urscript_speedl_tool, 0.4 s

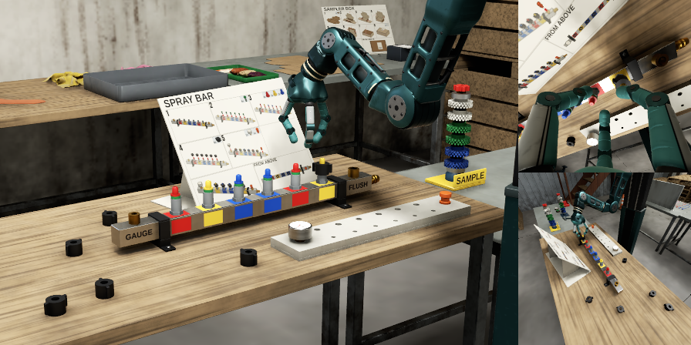R 112 477 1900, -1 100 1, 91 1 -42, 42, tips 0 -30 152, 25 14 152, -25 14 151. Base. Camera 647, 0 28 96, 100 0 0

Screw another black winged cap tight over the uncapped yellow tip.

speedl(in_tool([-0.227, 0.014, 0.022, -0.02, -0.01, -0.65]), a=5)
rq_move(172)
set_thumb([0.000, 0.000, 0.000])
set_index([0.000, 0.000, 0.000])
set_middle([0.000, 0.000, 0.000])
set_base([0.000, 0.000, 0.003])
